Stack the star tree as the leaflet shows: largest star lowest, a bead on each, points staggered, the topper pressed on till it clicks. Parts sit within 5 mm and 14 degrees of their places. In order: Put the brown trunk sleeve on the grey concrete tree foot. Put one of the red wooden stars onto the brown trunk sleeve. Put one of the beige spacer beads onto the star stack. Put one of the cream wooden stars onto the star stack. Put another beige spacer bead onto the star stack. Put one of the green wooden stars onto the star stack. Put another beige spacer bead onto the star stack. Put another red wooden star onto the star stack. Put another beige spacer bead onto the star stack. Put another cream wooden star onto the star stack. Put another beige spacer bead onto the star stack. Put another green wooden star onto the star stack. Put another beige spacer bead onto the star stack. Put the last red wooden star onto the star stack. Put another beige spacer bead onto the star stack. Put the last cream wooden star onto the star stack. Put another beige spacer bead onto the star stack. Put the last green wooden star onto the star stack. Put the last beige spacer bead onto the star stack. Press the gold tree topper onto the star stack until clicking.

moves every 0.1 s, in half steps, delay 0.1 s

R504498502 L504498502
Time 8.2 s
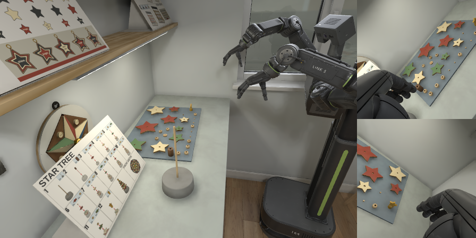C530 R577592560500600500409500542081t513490603i518589604m503590605r489590602l476588586e664548590 L572594449500600500591500458081t513510603i518411604m503410605r489410602l476412586e652576400

Rm500499500
Ri498500500m500484499r500491501l500498501
Ri496500500m500463488r500464495l502480506
Ri496500500m501454468r502447472l505455497
Ri497500500m502466464r502458456l506449473
Rm501485474r502482464l503469461
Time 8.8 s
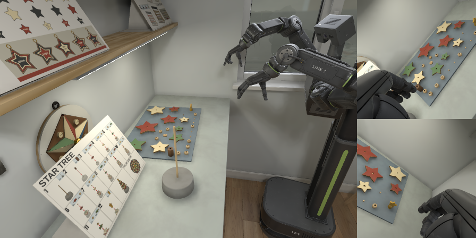C530 R577592560500600500409500542063t513490603i514589604m504540576r491536576l481541582e664548590 L572594449500600500591500458081t513510603i518411604m503410605r489410602l476412586e652576401

Rm501496489l502491469
Rm500499495l500500489
Rm500500496r500500496l501500496
Rr500500498 B502502503
Rr500500498l500501498 B508508510
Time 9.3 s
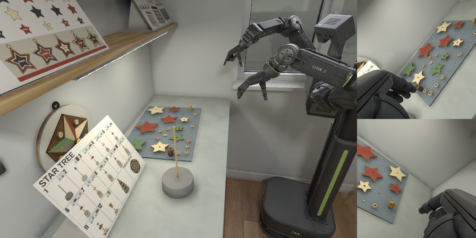C530 R576592560500600500409500542061t513489603i513589604m505536563r491533557l482532551e664548590 L572594449500600500591500458081t513510603i518411604m503410605r489410602l476412586e652576401

B515515520
B522523530
B529530539
B535536547
B539541554
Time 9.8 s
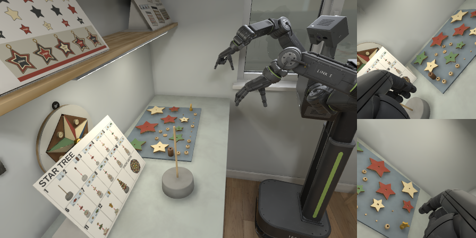C530 R557592541500600500405500532061t513489603i513589604m505537562r492533556l482533550e644548581 L565594430500600500595500468081t513510603i518411604m503410605r489410602l476412586e650576392

B541545559
B543548562
B545549563
B545549563
B544547561
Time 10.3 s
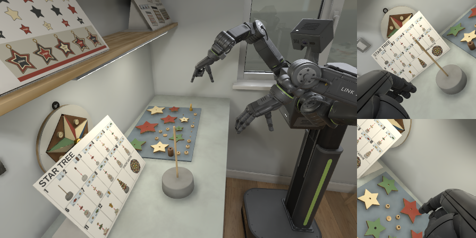C530 R523592492500600500400500509061t513489603i513589604m505537562r492533556l482533550e600548552 L556594385500600500600500491081t513510603i518411604m503410605r489410602l476412586e647576369

B541544557
B537540552
B533535545
B528528538
B521521529
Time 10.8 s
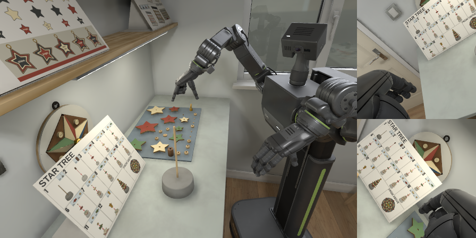C530 R503592443500600500401500489061t513489603i513589604m505537562r492533556l482533550e565547517 L556594345500600501599500511081t513510603i518411604m503410605r489410602l476412586e650576347

B514514519
B506507508
hold
hold
hold
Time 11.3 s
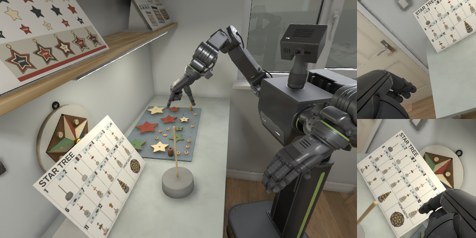C530 R500591432500600500401500485061t513489603i513589604m505537562r492533556l482533550e556547505 L558594337500600500599500516081t513510603i518411604m503410605r489410602l476412586e651575341

hold
hold
hold
hold
hold
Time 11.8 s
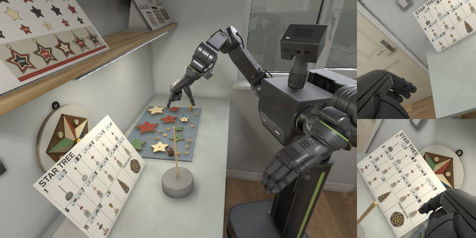C530 R499592432500600500401500485061t513489603i513589604m505537562r492533556l482533550e556548505 L557594336500600500599500516081t513510603i518411604m503410605r489410602l476412586e651576341

hold
hold
R502500501
hold
R503500504t500502500i500499500
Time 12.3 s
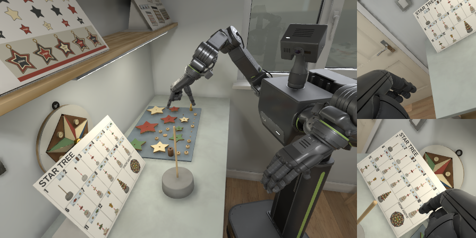C530 R499592432500600500401500485061t513489603i513589604m505537562r492533556l482533550e556548505 L557594337500600500599500516081t513510603i518411604m503410605r489410602l476412586e651576341

R502510510t500507501i500494501
R498526517497502501500t500512501i500488501
R495546527493506501500t500515501i500485501
R493564535490512502500t500513500i500487500e478518536
R492578541483520502500t500503500i500496500e475522546
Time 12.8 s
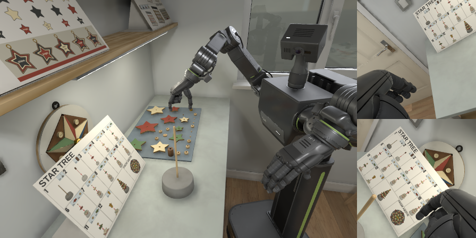C530 R499597434500600498401499487039t513504605i513574605m505537562r492533556l482533550e555548507 L558594337500600500599500516081t513510603i518411604m503410605r489410602l476412586e651576341

R491590547478526504500t501517499i501484499m500500498r500501498l500500499e480522546
R490596549473530504500t500504500i500497500m501500500r500500499l501500500e486518543
R491600552471530503500t500516498i501485498m500500499r500500499l500500499
R491600552471532503500t499496500i499505500m500500501r500500501l500500501e472536544
R492600553471532503500e461554552
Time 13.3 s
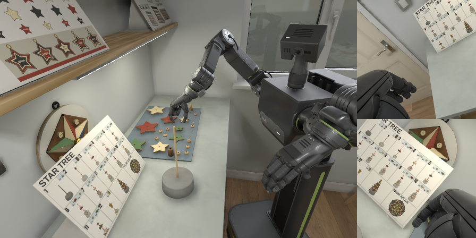C530 R496619444494598479400496509017t513519604i513559605m505537561r492534555l482533549e550554519 L558594337500600500599500516081t513510603i518411604m503410605r489410602l476412586e651576341

R491600552470532505500e454570557
R491602552470532505500e453580554
R491602550470532505500e454592557
R491600550470532505500
R491596547475528505500
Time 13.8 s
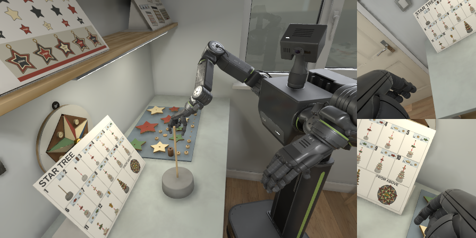C530 R493638453486592463405498531028t512511604i512567605m505537562r492534556l482533550e543567528 L557594337500600500599500516081t513510603i518411604m503410605r489410602l476412586e651576341

R492590545480522503500e476580537
R493578539487514502500e481578535
R494562533e488562527
R498540521e492544519
Re496520507
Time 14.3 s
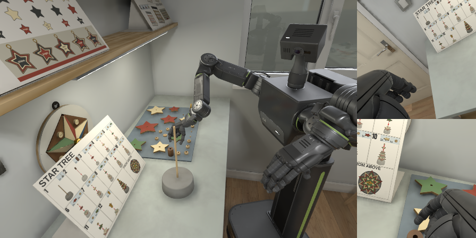C530 R491655461479587455409500542028t512511604i512567605m505537562r492534556l482533550e537583536 L557594337500600500599500516081t513510603i518411604m503410605r489410602l476412586e651576341

R502506505
hold
R501500503
hold
hold
hold
R503498504
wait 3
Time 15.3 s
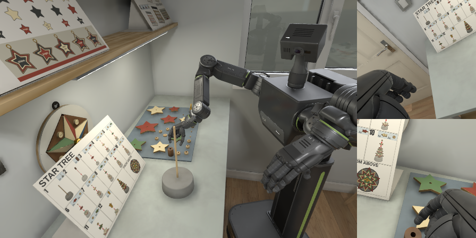C530 R491657462479587455409500542028t512511604i512567605m505537562r492534556l482533550e537586538 L558594337500600500599500516081t513510603i518411604m503410605r489410602l476412586e651576341

R493508505
R484518509
R474530515
R469536515e493536505
R474542515e493550510
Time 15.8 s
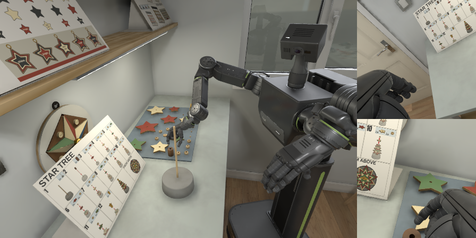C530 R487661464479587455409500542028t512511604i512567605m505537562r492534556l482533550e536589538 L558594337500600500599500516081t513510603i518411604m503410605r489410602l476412586e651576341

R481544510
R492542507
R498532504
R501520503
hold
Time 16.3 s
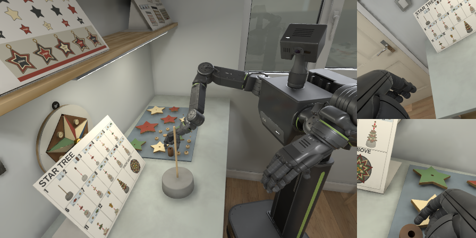C530 R484669465479587455409500542028t512511604i512567605m505537562r492534556l482533550e535596539 L557594337500600500599500516081t513510603i518411604m503410605r489410602l476412586e651576341

hold
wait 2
R502500501t500506500i500495500
hold
Rt500506500i500495500
Rt500504500i500495500
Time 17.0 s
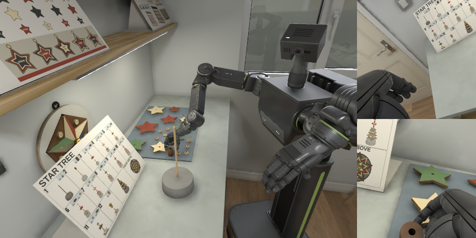C530 R484670465479587455409500542023t512515605i512564605m505537562r492534556l482533550e535597538 L558594337500600500599500516081t513510603i518411604m503410605r489410602l476412586e651576341

Rt500504500
Rt500504500i500496500
Rt500504500i500496500
Rt501500500i500498500
Rt501505499i501495499r500500499l501500499
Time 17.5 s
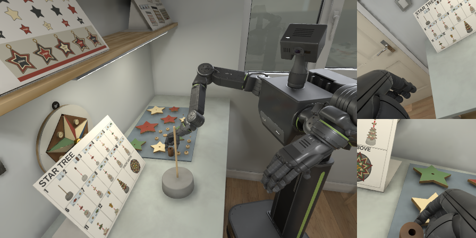C530 R484670465479587455409500542015t512520605i512559605m505536562r492534556l482533550e535597538 L558594337500600500599500516081t513510603i518411604m503410605r489410602l476412586e651576341

Rt501511497i502490497m500500498r500500497l501500498
Rt501516496i502486496m500500497
Rl500500498
Ri501486497m500500497r500500498l500500498
Rr500500498
